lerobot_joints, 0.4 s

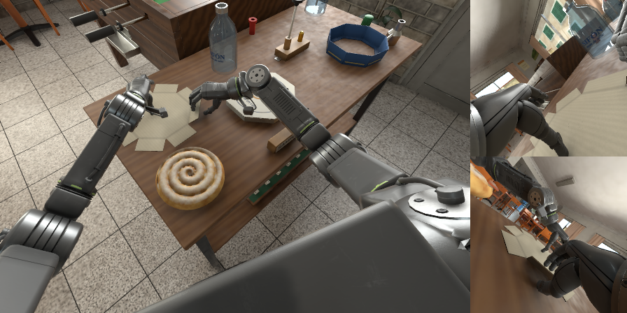R joints 38 25 -26 70 95 -60 -68, 609 -110 22, 21 48 -85, 33 78 53, 26, tips 13 21 104, 18 60 105, 3 60 105, -10 60 102, -23 61 92. L joints 48 11 -50 69 3 -39 40, 708 18 33, 47 -13 -87, -84 23 -49, 81, tips 10 9 102, 18 -89 104, 3 -90 105, -11 -90 102, -24 -88 86. Torso joints 619. Base. Camera 116 -27 516, 50 -20 -84, -37 -93 0
{"right_j1.pos": 37.5, "right_j2.pos": 24.9, "right_j3.pos": -26.5, "right_j4.pos": 69.6, "right_j5.pos": 95.3, "right_j6.pos": -59.6, "right_j7.pos": -68.0, "right_grip.pos": 33, "right_thumb_x.pos": 12.5, "right_thumb_y.pos": 20.8, "right_thumb_z.pos": 104.4, "right_index_x.pos": 17.6, "right_index_y.pos": 59.7, "right_index_z.pos": 105.2, "right_middle_x.pos": 3.4, "right_middle_y.pos": 60.0, "right_middle_z.pos": 104.9, "right_ring_x.pos": -10.4, "right_ring_y.pos": 60.3, "right_ring_z.pos": 102.3, "right_little_x.pos": -23.0, "right_little_y.pos": 61.4, "right_little_z.pos": 92.0, "left_j1.pos": 47.5, "left_j2.pos": 10.8, "left_j3.pos": -49.5, "left_j4.pos": 69.1, "left_j5.pos": 3.4, "left_j6.pos": -38.5, "left_j7.pos": 40.4, "left_grip.pos": 100, "left_thumb_x.pos": 9.6, "left_thumb_y.pos": 9.4, "left_thumb_z.pos": 101.8, "left_index_x.pos": 17.7, "left_index_y.pos": -89.0, "left_index_z.pos": 104.3, "left_middle_x.pos": 3.3, "left_middle_y.pos": -89.5, "left_middle_z.pos": 105.2, "left_ring_x.pos": -10.6, "left_ring_y.pos": -90.1, "left_ring_z.pos": 102.1, "left_little_x.pos": -23.7, "left_little_y.pos": -87.9, "left_little_z.pos": 85.7, "t1.pos": 619.1, "forward.pos": 0.0, "left.pos": 0.0, "turn_left.pos": 0.0}

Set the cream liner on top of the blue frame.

{"right_j1.pos": 38.8, "right_j2.pos": 23.3, "right_j3.pos": -27.1, "right_j4.pos": 68.2, "right_j5.pos": 94.6, "right_j6.pos": -59.0, "right_j7.pos": -67.8, "right_grip.pos": 21, "right_thumb_x.pos": 12.5, "right_thumb_y.pos": 24.8, "right_thumb_z.pos": 104.4, "right_index_x.pos": 17.6, "right_index_y.pos": 53.4, "right_index_z.pos": 105.3, "right_middle_x.pos": 3.4, "right_middle_y.pos": 54.8, "right_middle_z.pos": 104.9, "right_ring_x.pos": -10.4, "right_ring_y.pos": 53.5, "right_ring_z.pos": 102.3, "right_little_x.pos": -23.1, "right_little_y.pos": 55.2, "right_little_z.pos": 92.1, "left_j1.pos": 46.7, "left_j2.pos": 10.4, "left_j3.pos": -49.1, "left_j4.pos": 68.4, "left_j5.pos": 1.3, "left_j6.pos": -37.3, "left_j7.pos": 41.6, "left_grip.pos": 100, "left_thumb_x.pos": 17.0, "left_thumb_y.pos": 14.4, "left_thumb_z.pos": 100.6, "left_index_x.pos": 17.8, "left_index_y.pos": -89.0, "left_index_z.pos": 104.3, "left_middle_x.pos": 3.3, "left_middle_y.pos": -89.5, "left_middle_z.pos": 105.3, "left_ring_x.pos": -10.6, "left_ring_y.pos": -90.1, "left_ring_z.pos": 102.1, "left_little_x.pos": -23.7, "left_little_y.pos": -87.9, "left_little_z.pos": 85.8, "t1.pos": 618.4, "forward.pos": 0.0, "left.pos": 0.1, "turn_left.pos": 0.0}
